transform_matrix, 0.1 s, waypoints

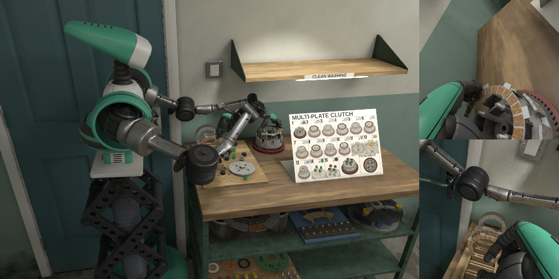R 384 4 215, -41 20 -89, 9 98 18, 4, tips 15 33 124, 15 61 126, 6 43 74, -10 40 66, -21 40 59. L 706 255 85, 3 12 -99, -96 -28 -6, 96, tips 15 21 118, 21 -116 118, 4 -111 122, -13 -117 116, -28 -107 101. Base. Camera 143 -1204 801, 15 88 -44, 99 -17 0
right matrix: -0.907 0.085 -0.413 0.384 0.001 0.980 0.201 0.004 0.421 0.182 -0.889 0.215; gripper: 0.004; thumb: 0.015 0.033 0.124; index: 0.015 0.061 0.126; middle: 0.006 0.043 0.074; ring: -0.010 0.040 0.066; little: -0.021 0.040 0.059
left matrix: 0.283 -0.959 0.026 0.706 -0.953 -0.278 0.118 0.255 -0.106 -0.059 -0.993 0.085; gripper: 0.096; thumb: 0.015 0.021 0.118; index: 0.021 -0.116 0.118; middle: 0.004 -0.111 0.122; ring: -0.013 -0.117 0.116; little: -0.028 -0.107 0.101
base: 0.000 0.000 0.000

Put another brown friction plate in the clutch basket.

right matrix: -0.907 0.085 -0.413 0.383 0.000 0.980 0.201 0.004 0.421 0.182 -0.889 0.215; thumb: 0.016 0.032 0.125; little: -0.021 0.039 0.057
left matrix: 0.283 -0.959 0.024 0.706 -0.954 -0.279 0.111 0.255 -0.100 -0.054 -0.994 0.078; thumb: 0.015 0.017 0.119; index: 0.021 -0.112 0.120; middle: 0.004 -0.110 0.122; ring: -0.012 -0.112 0.118; little: -0.028 -0.107 0.100
